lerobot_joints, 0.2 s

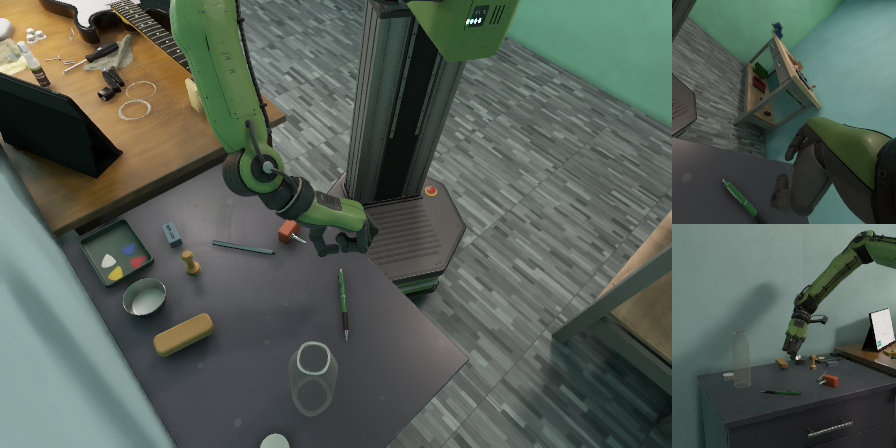R joints -40 113 99 41 43, 447 -338 118, 32 14 -94, 8 98 17, 12, tips 17 28 106, 17 66 108, 6 44 74, -10 40 66. Torso joints 573. Camera 782 -480 710, -55 19 -82, 25 97 6
{"j1.pos": -40.5, "j2.pos": 112.8, "j3.pos": 98.9, "j4.pos": 40.6, "j5.pos": 43.4, "grip.pos": 12, "thumb_x.pos": 17.3, "thumb_y.pos": 28.1, "thumb_z.pos": 106.3, "index_x.pos": 17.5, "index_y.pos": 66.2, "index_z.pos": 107.7, "middle_x.pos": 6.1, "middle_y.pos": 43.5, "middle_z.pos": 74.4, "ring_x.pos": -9.9, "ring_y.pos": 40.0, "ring_z.pos": 66.1, "t1.pos": 573.4}

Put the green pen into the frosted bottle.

{"j1.pos": -40.0, "j2.pos": 113.0, "j3.pos": 98.7, "j4.pos": 41.5, "j5.pos": 43.9, "grip.pos": 13, "thumb_x.pos": 17.0, "thumb_y.pos": 28.4, "thumb_z.pos": 106.1, "index_x.pos": 17.6, "index_y.pos": 65.6, "index_z.pos": 107.5, "middle_x.pos": 6.0, "middle_y.pos": 43.7, "middle_z.pos": 74.4, "ring_x.pos": -10.1, "ring_y.pos": 40.1, "ring_z.pos": 66.5, "t1.pos": 545.5}
